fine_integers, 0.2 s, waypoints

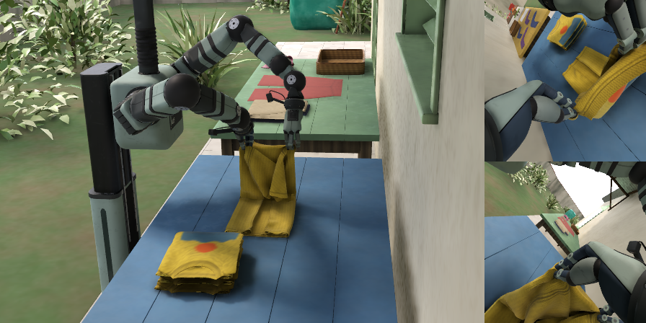R 350 -11 998, 0 35 -94, -1 94 35, 0, tips 13 32 105, 18 42 106, 3 40 106, -10 38 102. L 498 -10 997, 1 21 -98, -1 98 21, 0, tips 13 -32 105, 19 -43 106, 7 -43 106, -11 -38 102. Base. Camera 688 -1914 1640, -17 93 -34, 99 16 -4
34956,-1118,99837,223,-30917,-5548,0,1276,3194,10496,1842,4209,10550,281,4029,10616,-1040,3817,10246,49847,-951,99733,-89,31166,3284,0,1277,-3230,10535,1856,-4286,10576,674,-4338,10569,-1062,-3812,10175,0,0,0

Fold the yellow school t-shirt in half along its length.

34977,343,99793,226,-30917,-5553,0,1683,6631,8619,1518,2180,9475,440,2915,9955,-1036,3860,10205,49884,568,99783,-98,31172,3293,0,1735,-6740,8593,1515,-2273,9570,434,-3288,10011,-1056,-3873,10257,0,-1146,0
